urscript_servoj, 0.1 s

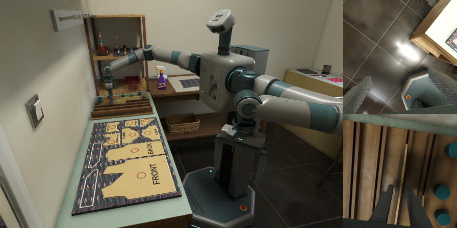R joints 103 66 -123 72 102 -72 14, 592 -640 43, 0 0 -100, -19 -98 0, 30. L joints 88 99 -77 132 -83 97 -112, 334 511 173, 0 0 -100, 57 -82 0, 128. Torso joints 660. Base. Camera 760 949 679, -35 -83 -44, -92 39 -1
servoj([1.7924, 1.1569, -2.1385, 1.2567, 1.7734, -1.2546, 0.2385]) # right
rq_move(195) # right
servoj([1.5371, 1.7290, -1.3518, 2.3018, -1.4443, 1.7015, -1.9516]) # left
rq_move(0) # left
set_torso([0.660])
set_base([0.000, 0.000, 0.0000])

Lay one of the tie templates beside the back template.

rq_move(253) # right
set_base([0.000, 0.000, 0.0003])
